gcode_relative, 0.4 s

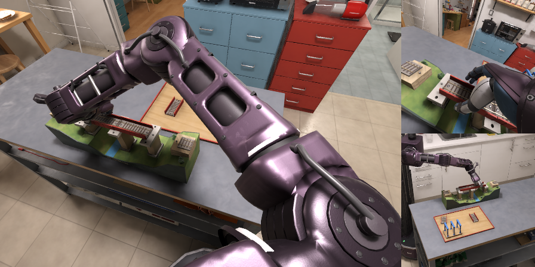R 637 -34 152, 33 22 -92, 57 -82 1, 56, tips 13 5 105, 20 73 105, 5 74 105, -8 34 54, -18 33 49. Base. Head -37 53. Camera 111 -46 599, 48 -36 -80, -60 -80 0

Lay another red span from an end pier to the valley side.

G91 G1 X0.6 Y-20.9 Z22.9 A1.9 B7.4 C6.9 S55.8
M100 (ring) -0.1 -0.2 1.0
M100 (little) -0.2 -0.3 1.0
